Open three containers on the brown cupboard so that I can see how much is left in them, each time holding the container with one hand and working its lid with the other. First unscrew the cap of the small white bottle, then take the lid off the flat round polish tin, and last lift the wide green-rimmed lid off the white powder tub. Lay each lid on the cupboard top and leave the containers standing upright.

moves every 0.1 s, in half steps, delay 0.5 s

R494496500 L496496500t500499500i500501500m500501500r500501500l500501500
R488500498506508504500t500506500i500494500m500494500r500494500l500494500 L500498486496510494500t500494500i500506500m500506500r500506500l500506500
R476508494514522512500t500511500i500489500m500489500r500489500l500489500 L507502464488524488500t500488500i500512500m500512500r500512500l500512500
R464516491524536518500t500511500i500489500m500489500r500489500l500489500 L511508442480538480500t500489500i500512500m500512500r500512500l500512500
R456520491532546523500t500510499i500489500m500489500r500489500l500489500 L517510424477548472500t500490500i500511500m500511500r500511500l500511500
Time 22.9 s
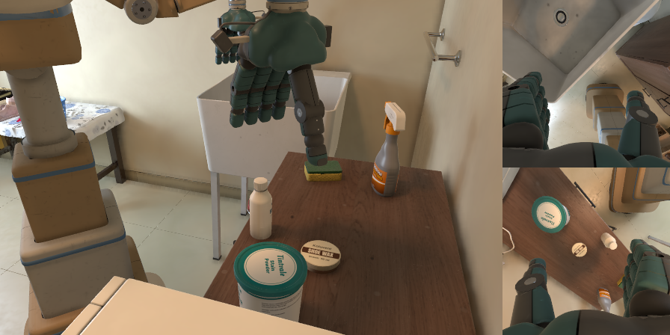C528 R514556397499600500456500590157t500404681i543593684m514593684r486593684l457593684e446492349 L489574603500600500545500411156t500597680i543407683m514407683r486407683l457407683e412522574

R460518497534552523500t500509499i500489500m500489500r500489500l500489500 L518510416477552466500t500490499i500511500m500511500r500511500l500511500
R470512503536558521500t500509499i500490499m500490499r500490499l500490499 L518510412479554464500t500490499i500511500m500511500r500511500l500511500
R482508510536560519500t500510499i500490499m500490499r500490499l500490499 L518510414479552462500t500490500i500511500m500511500r500511500l500511500
R492504512534562517500t500510500i500489500m500489500r500489500l500489500 L518510414479550458500t500489500i500511500m500511500r500511500l500511500
R500506514532562515500t500511500i500488500m500488500r500488500l500488500 L518508412481548454500t500489500i500511500m500511500r500511500l500511500
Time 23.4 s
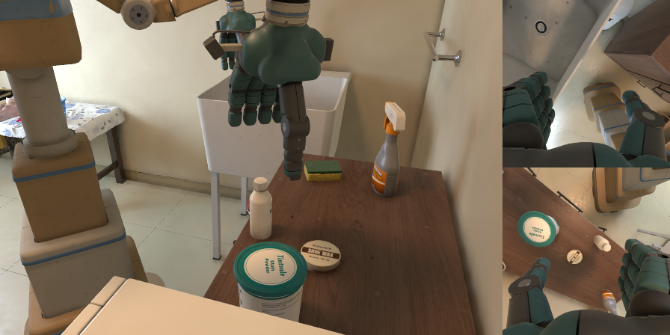C528 R508560396489598518481480596139t500416681i543580684m514580684r486580684l457580684e442486346 L492576591512598487519484403138t500585681i543421684m514421684r486421684l457421684e407528572

R504506514532564513500t500511500i500488500m500488500r500488500l500488500 L516508412483546452500t500489500i500511500m500511500r500511500l500511500
R508508512530566511500t500511500i500488500m500488500r500488500l500488500 L516508412485542450500t500489500i500511500m500511500r500511500l500511500
R512512510528566509500t500511500i500488500m500488500r500488500l500488500 L514508412485540448500t500489500i500511500m500511500r500511500l500511500
R510516510528564509500t500511500i500488500m500488500r500488500l500488500 L514510412487536446500t500489500i500505500m500505500r500505500l500505500
R510518508528566507500t500511500i500488500m500488500r500488500l500488500 L514512410489534442500t500489500i500505500m500505500r500505500l500505500
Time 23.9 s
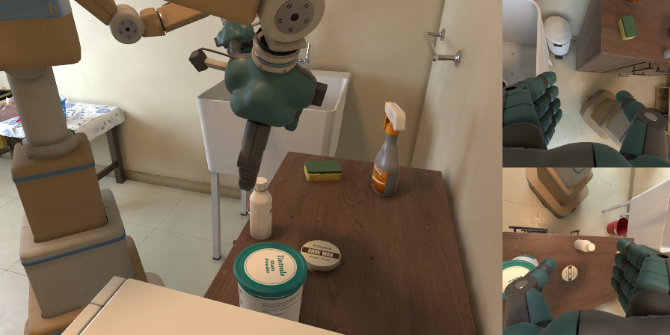C528 R505563399492586550533454583112t500428681i543565684m514565684r486565684l457565684e436479342 L498579569531587461468471410110t500572681i543436684m514436684r486436684l457436684e401536568

R506516506528566505500t500511500i500488500m500488500r500488500l500488500 L514510410489530440500t500497500i500502500m500502500r500502500l500502500
R502516504526566504500t500511500i500495500m500495500r500495500l500495500 L512510410491526440500t500485498i500509499m500509499r500509499l500509499
R498514506526566504500t500512500i500495500m500495500r500495500l500495500 L510510412493522442500t500497500i500502500m500502500r500502500l500502500
R496510506526566504500t500512500 L508506416495518444500t500490498i500505499m500505499r500505499l500505499
R494506506524564506500t500508498i500494499m500494499r500494499l500494499 L503504440497510458500t500501500i500498500m500498500r500498500l500498500
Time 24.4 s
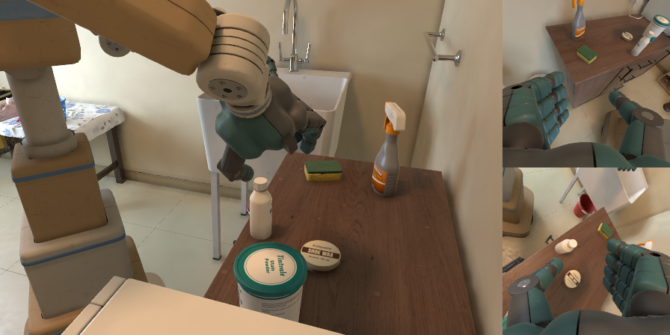C528 R510568402522570568575443533079t500442681i543547684m514547684r486547684l457547684e428477339 L503582544547561436426488434082t500558681i543449684m514449684r486449684l457449684e394545559

R492502506522564508500t500502500i500499500m500499500r500499500l500499500 L499502470498504478500
R492498506522564508500t500504499i500498500m500498500r500498500l500498500
R490498504520562512500t500514497i500495499m500495499r500495499l500495499 L498496502
R492500502520562516500t500502500i500501500m500501500r500501500l500501500
R494504502520560518500
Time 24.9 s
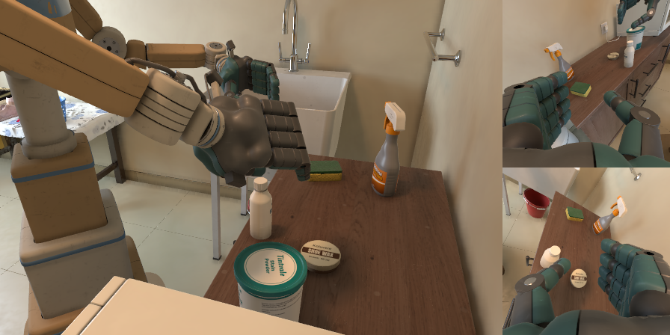C528 R512574403562555555578449463053t500458681i543536684m514536684r486536684l457536684e411488336 L507584519556527421418531452066t500547680i543455683m514455683r486455683l457455683e392549547

R494508504520558522500
R496512508519556528500
R494516514519552534500
R494522520517548538500
R492524526515542542500
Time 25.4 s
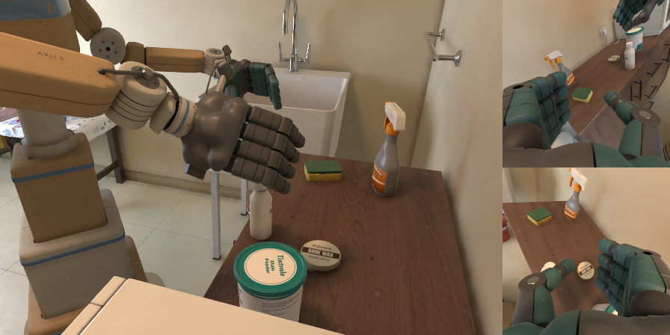C528 R512575404578556526550468420044t500464679i543534683m514534683r486534683l457534683e401501338 L507584518556525421418533452070t500550680i543453683m514453683r486453683l457453683e393549546

R491522530515536544500
R491514532513532546500
R491506532511528550500 L496496498
R491494532509524552500
R491480530507522552500
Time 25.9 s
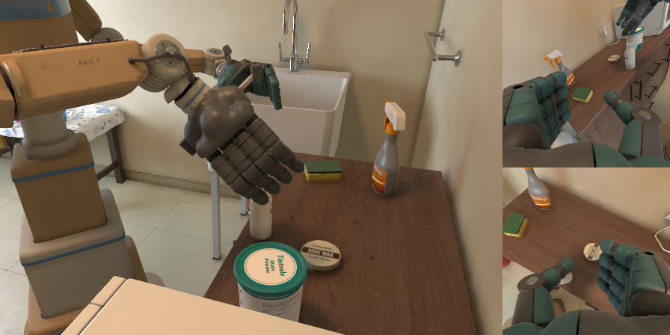C528 R510582408562579500506495400049t500461680i543536683m514536683r486536683l457536683e407527352 L507584518556525421418533452071t500550680i543453683m514453683r486453683l457453683e393549546

R494470524505518546500
R496466518503514538500 L496496502
R498472510504508526500
R498484504502504512500
hold
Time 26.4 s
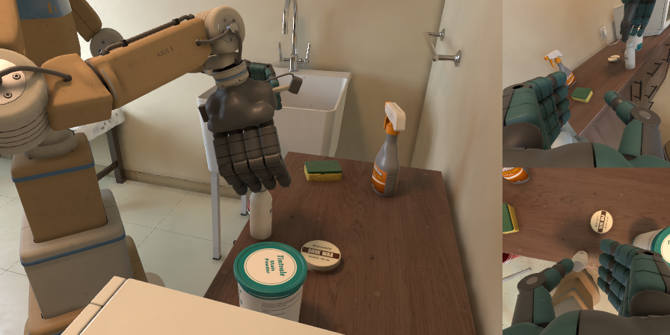C528 R506584417520598498480502402049t500461680i543536683m514536683r486536683l457536683e430533365 L507584518556525421418533452071t500550680i543453683m514453683r486453683l457453683e392549546

hold
hold
hold
hold
hold
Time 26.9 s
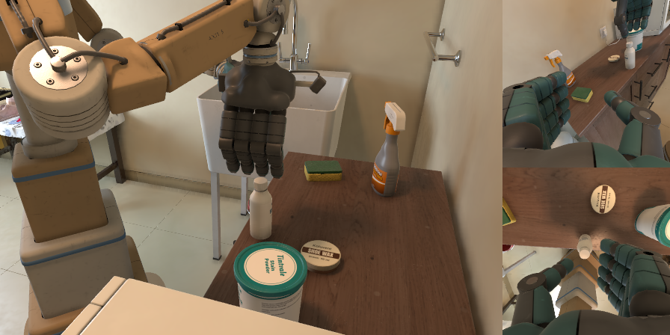C528 R506579420500600500473500404049t500461680i543536683m514536683r486536683l457536683e441531369 L507584518556525421418533452071t500550680i543453683m514453683r486453683l457453683e392549546

R496494500 L494494500
R494492500 L494492500
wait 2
L496496502
hold
R498498502
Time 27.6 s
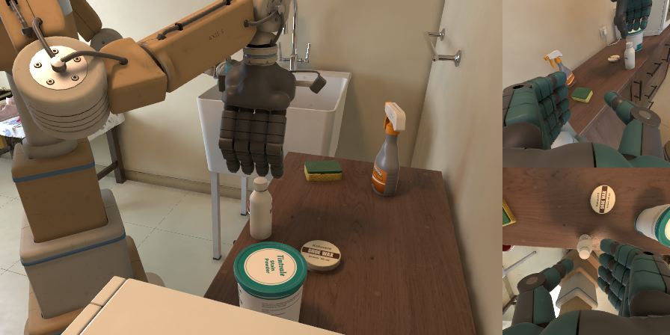C528 R506579420500600500473500404049t500461680i543536683m514536683r486536683l457536683e441531369 L507584518556525421418533452071t500550680i543453683m514453683r486453683l457453683e392549546

R498506502
R500516504
R500530506
R500538506t500504500i500496500m500496500r500496500l500496500
R498540504t500510500i500490500m500490500r500490500l500490500
R498534502t500511500i500488500m500488500r500488500l500488500
R498524500t500511500i500488500m500488500r500488500l500488500
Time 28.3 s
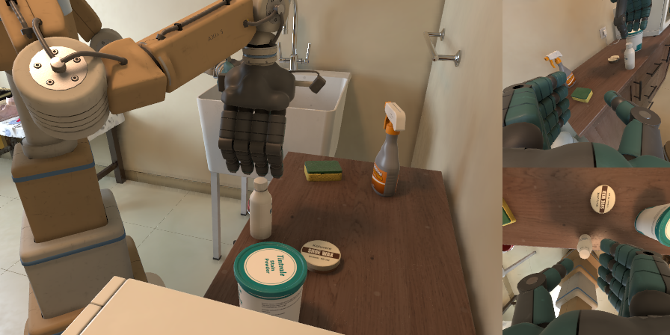C528 R506580420500600500473500404049t500461680i543536683m514536683r486536683l457536683e441531370 L507584518556525421418533452071t500550680i543453683m514453683r486453683l457453683e392550546

R496512500t500511500i500488500m500488500r500488500l500488500
R496504500t500511500i500489500m500489500r500489500l500489500
Rt500507500i500495500m500495500r500499500l500495500
Rt500503499i500499499m500499499r500499499l500499499
Rt500514494i500494497m500494497r500494497l500494497
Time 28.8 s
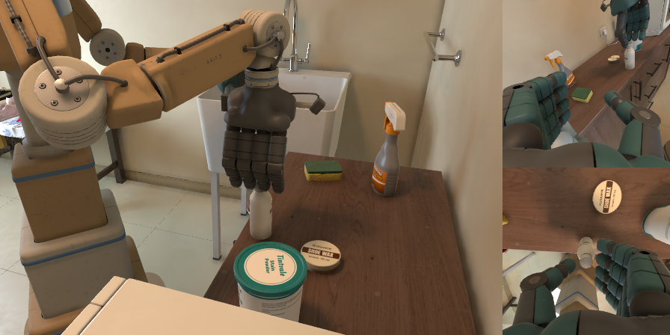C528 R506590421499600500473500404035t500467680i543528683m514528683r486528683l457528683e438538375 L507584518556525421418533452071t500550680i543453683m514453683r486453683l457453683e392550546

Rt500525489i500489496m500489496r500489496l500489496
Rt500530486i500486495m500486495r500486495l500486495
Rl500487495 L496496500
Rt500528487i500487495
R498494502
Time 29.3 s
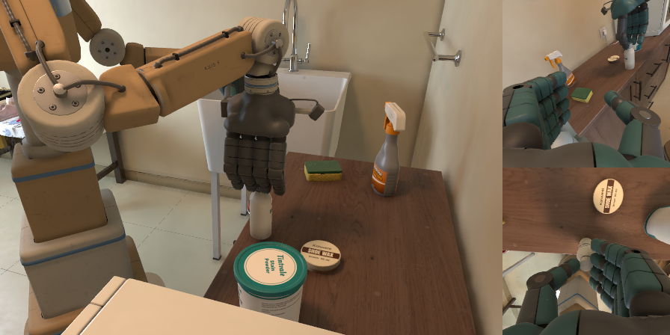C528 R506592421500600500473500404019t500474681i543519684m514519684r486519684l457519684e437539376 L507584518556525421418533452071t500550680i543453683m514453683r486453683l457453683e392550546

R498486502
R498474506502500498500
R500458520506504496500
R501450540512508496500
R505452566518510494500
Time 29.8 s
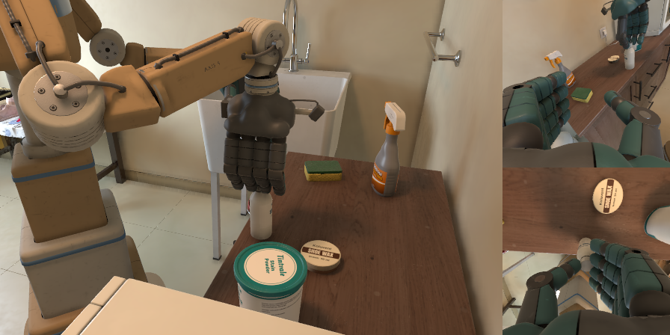C528 R506592420500600500473500404015t500477679i543518683m514518683r486518683l457518683e437539376 L507584518556525421418533452071t500550680i543453683m514453683r486453683l457453683e392550546

R508460588520510492500
R508468602518510494500
R510474610516508494500
R510478612514508494500
R510480610512508494500
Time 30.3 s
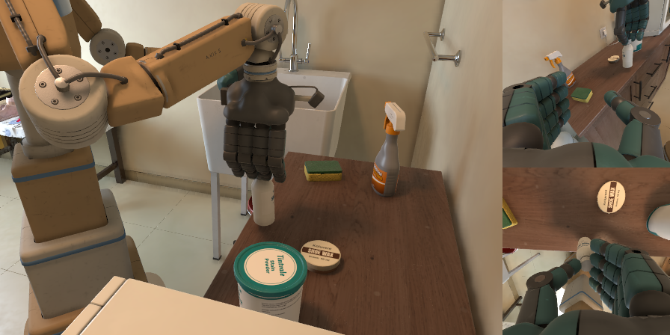C528 R507584427502600506469507405015t500477679i543518683m514518683r486518683l457518683e440537375 L507584518556525421418533452071t500550680i543453683m514453683r486453683l457453683e392550546

R510482610512506494500
R510482608512506494500
R510480608512506492500
R510480606512506492500
R510482598510506494500
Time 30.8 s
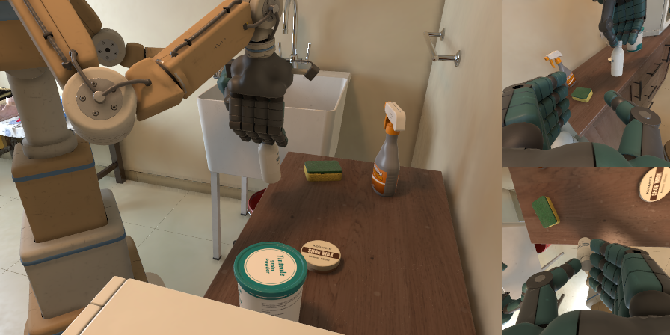C528 R510578452508598520463521410015t500477679i543518683m514518683r486518683l457518683e443545392 L507584518556525421418533452071t500550680i543453683m514453683r486453683l457453683e392550546

R506484582508506494500
R503488554506504496500
R499490528
R498494508502502498500
hold
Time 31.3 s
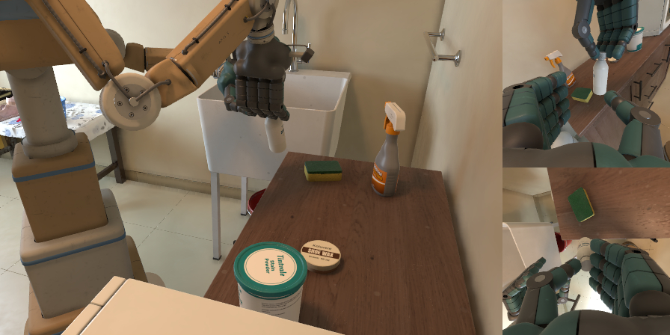C528 R514574482514595529459533415015t500477679i543518683m514518683r486518683l457518683e444551420 L507584518556525421418533452071t500550680i543453683m514453683r486453683l457453683e392550545

R498496498502500498500
R498496500
hold
hold
hold
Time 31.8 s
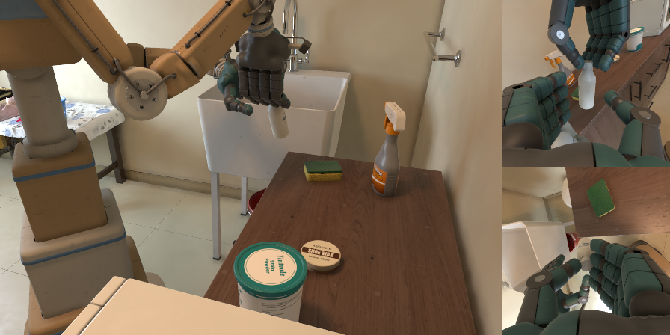C528 R515572496518593532457537418015t500477679i543518683m514518683r486518683l457518683e443551433 L507584518556525421418533452071t500550680i543453683m514453683r486453683l457453683e392550545

L502500494
L508506484
L519512472
L525518464
L525518462
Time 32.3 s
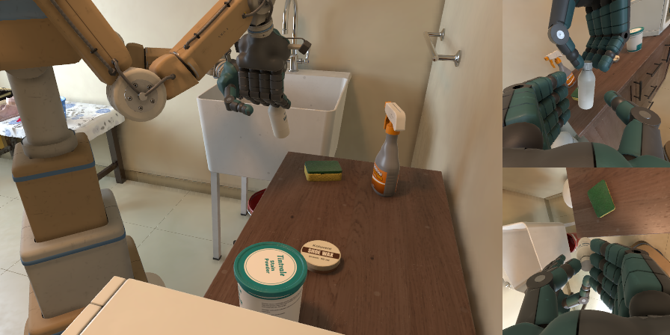C528 R516572495518593533457538418015t500477679i543518683m514518683r486518683l457518683e443551432 L507584518556525421418533452071t500550680i543453683m514453683r486453683l457453683e392550545

L521514468
L510506480
L502502492
L498498498
L496496500
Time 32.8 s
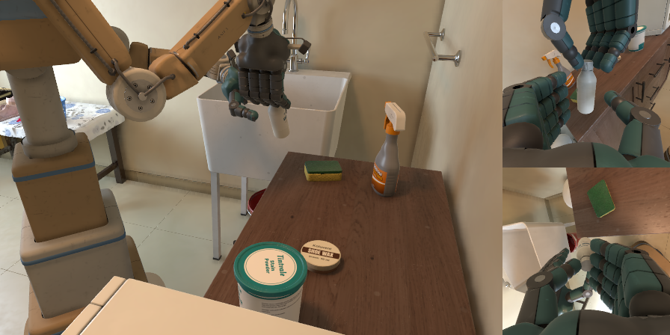C528 R516572495518593533457538418015t500477679i543518683m514518683r486518683l457518683e443551432 L511587513556525421418533452071t500550680i543453683m514453683r486453683l457453683e397547544

Rt500527488m500486494r500486494
hold
hold
hold
hold
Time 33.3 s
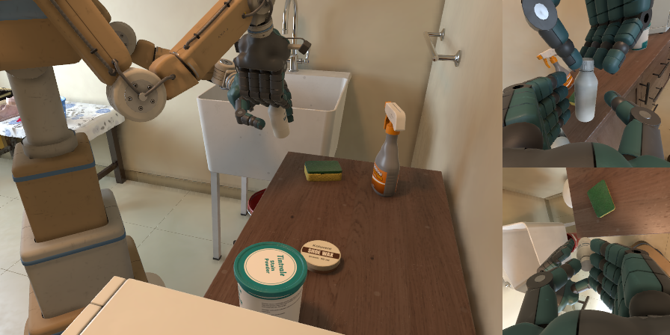C528 R516572495518593533457538418015t500477679i543518683m514518683r486518683l457518683e443552432 L515590508556525421418533452071t500550680i543453683m514453683r486453683l457453683e402544542

L494494500
hold
L494494500
R496496502500500500500 L494494500
hold
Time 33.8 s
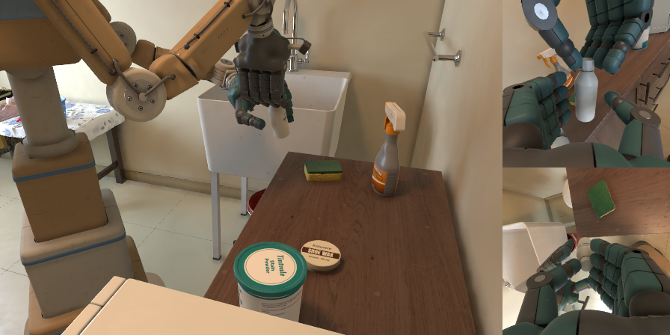C528 R516572495518593533457538418015t500477679i543518683m514518683r486518683l457518683e443552432 L515590508556525421418533452071t500550680i543453683m514453683r486453683l457453683e402544542

Lt500497500i500503500m500503500r500503500l500503500
L496496498t500492500i500508500m500508500r500508500l500508500
L500498494t500488500i500512500m500512500r500512500l500512500
L502498492t500488500i500512500m500512500r500512500l500512500
L502500490t500488500i500512500m500512500r500512500l500512500
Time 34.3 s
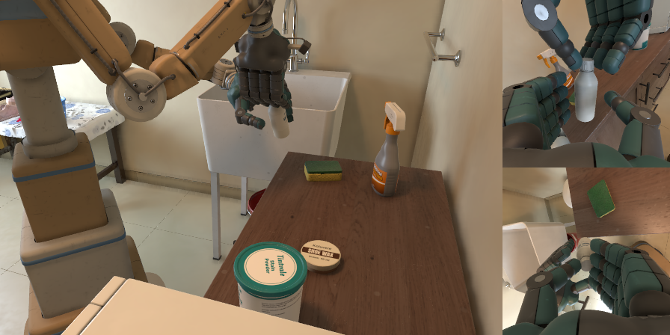C528 R516572495518593533457538418015t500477679i543518683m514518683r486518683l457518683e443551432 L515590508556525421418533452071t500550680i543453683m514453683r486453683l457453683e401544542

L500500492t500488500i500512500m500512500r500512500l500512500
R496494500 L498496494t500488500i500511500m500506500r500506500l500511500
Lt500501500i500506500m500498500r500498500l500499500
Lt500500499i500507499
Lt500486496i500507498m500507498r500507498l500507498
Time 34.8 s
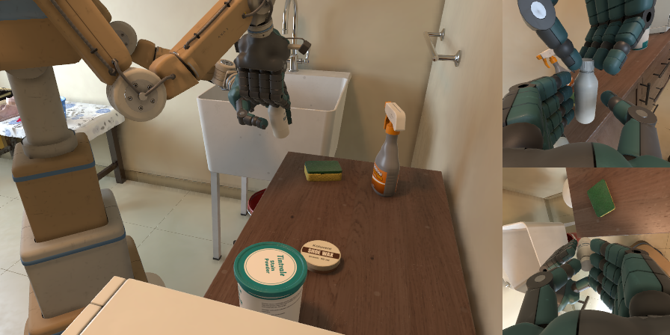C528 R516572495518593533457538418015t500477679i543518683m514518683r486518683l457518683e443551432 L516591507556525421418533452051t500541680i543464684m514464684r486464684l457464684e403543542

Lt500474492i500513497m500513497r500513497l500513497
Lt500466487i500516495m500516495r500516495l500516495
hold
Lt500476492i500511497m500512497r500511497l500511497
Lt500492498i500504499m500504499r500504499l500504499
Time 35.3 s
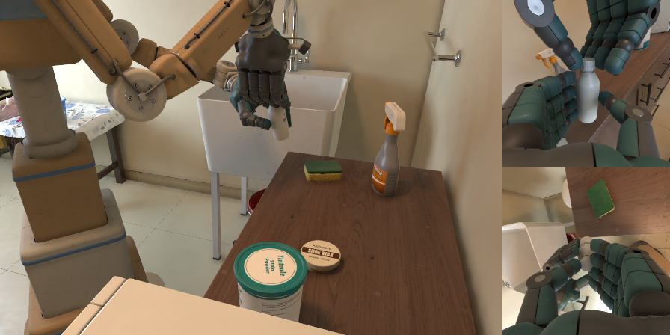C528 R515572495518593533457537418015t500477679i543518683m514518683r486518683l457517683e443551432 L516591506556525421419533452041t500537681i543470684m514470684r486470684l457470684e404543542

L494494502t500501500i500499500m500499500r500499500l500499500
L494494500t500502500i500499500m500499500r500499500l500499500
L496496498t500502500i500498500m500498500r500498500l500498500
Lt500502500i500498500m500498500r500498500l500498500
L496494496t500505500i500493500m500493500r500493500l500493500
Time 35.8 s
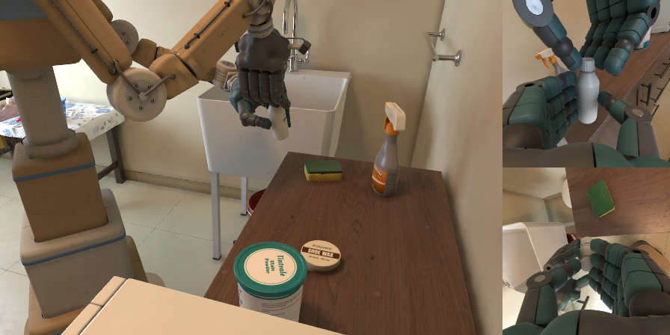C528 R515572495518593533457537418015t500477679i543517683m514518683r486518683l457517683e443551433 L516591506556525421419533452037t500534680i543472684m514472684r486472684l457472684e404543542

L498494494t500507500i500492499m500490499r500490499l500492499
L500496492t500497500i500505499m500500499r500504499l500505499
L500496494t500490500i500513499m500501499r500513499l500513499
L498496494t500488500i500512500m500499500r500512500l500512500
Lt500496500i500506500m500499500r500506500l500499500
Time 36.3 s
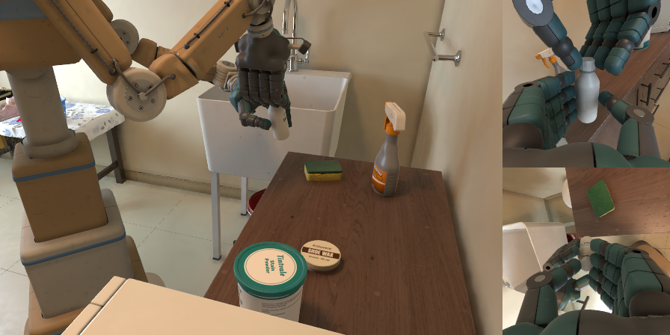C528 R515572495518593533457537418015t500477679i543517683m514518683r486518683l457517683e443551433 L517592506556525421419533452043t500538680i543469684m514469684r486469684l457469684e404542542

Lt500490497i500503499m500503499r500503499l500503499
Lt500478492i500508497m500509497r500508497l500509497
Lt500470488i500512496m500513496r500513496l500513496
hold
Lt500471489i500513496m500514496r500514496l500514496
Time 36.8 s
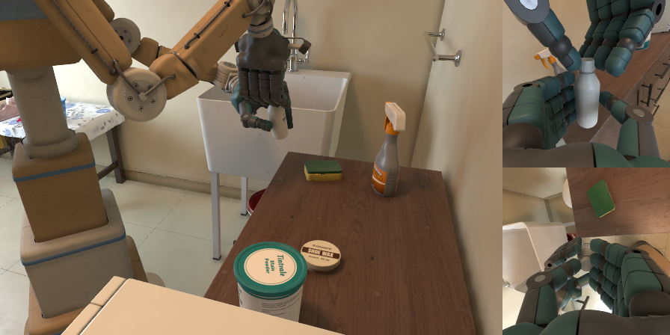C528 R516572495518593533457537418015t500477679i543517683m514518683r486518683l457517683e443551432 L518592504556525421418533452041t500537681i543469684m514469684r486469684l457469684e405541541

R496498500500498498500t500526488m500486494r500486494
R496496500498490496500
R496496500496480492500
R496496500492460486500
R496496498488440478500
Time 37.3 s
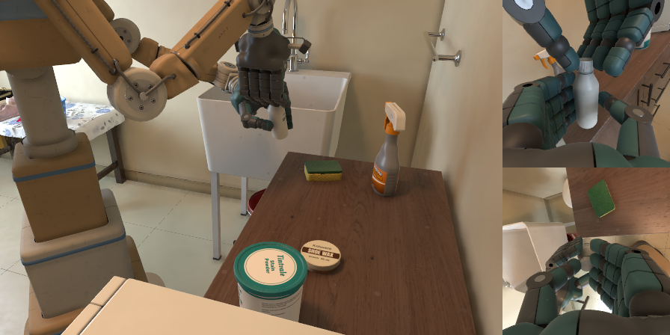C528 R516572495518593533457537418015t500477679i543517683m514517683r486517683l457517683e443551433 L517592504556525421419533452038t500534679i543470683m514470683r486470683l457470683e405541541

R496496498485422472500
R494496500483410468500
R494496500481402466500
R494496500481400464500
R496496500481400464500
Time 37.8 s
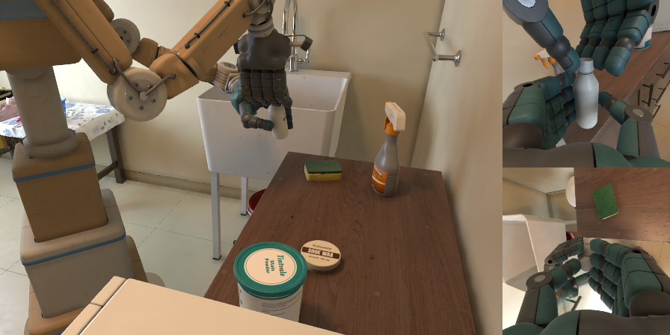C528 R516572496518593533472537411015t500476679i543517683m514517683r486517683l457517683e443551433 L518592504557525422419533452038t500534679i543470683m514470683r486470683l457470683e405542541

R496498498481400464500
R496498498481402466500
R494496498481402466500
R496496500481402466500 L496492500
R496496500481400464500
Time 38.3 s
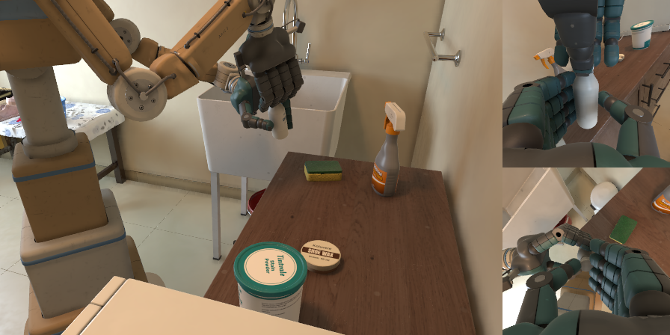C528 R516572495518593533564514424015t500476679i543517683m514517683r486517683l457517683e443551433 L518592504556525421419533452037t500534679i543470683m514470683r486470683l457470683e405541541

R496496500481402464500
R494498500481402466500
R494498500481402466500
R496496500481402466500
R496496500481402466500
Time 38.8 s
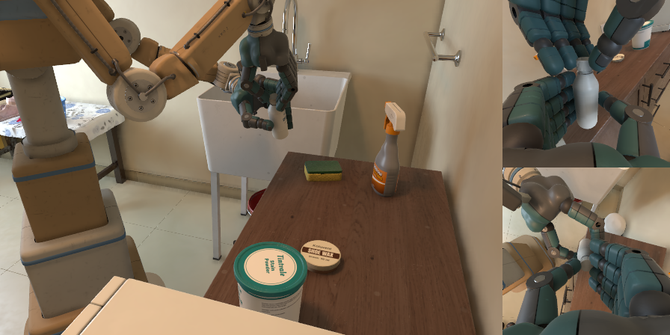C528 R516572495518593533597478507015t500477679i543517683m514517683r486517683l457517683e443551432 L518592504556525421419533452037t500533679i543470683m514470683r486470683l457470683e405541541

R496496500481402464500
R496498500481402464500
R496498500481402466500
R496496500481402466500
R496496500481402464500
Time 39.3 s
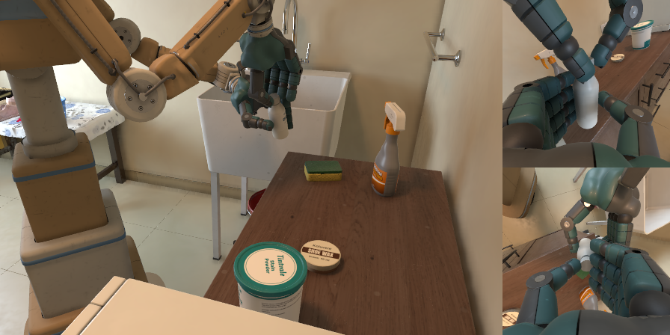C528 R516572495518593533541462583015t500477679i543517683m514517683r486517683l457517683e443551432 L518592504556525421419533452037t500533679i543470683m514470683r486470683l457470683e405541541

R496496500481402464500
R496496500479402466500
R496496500479402466500
R496498500481404466500
R494496500483408466500
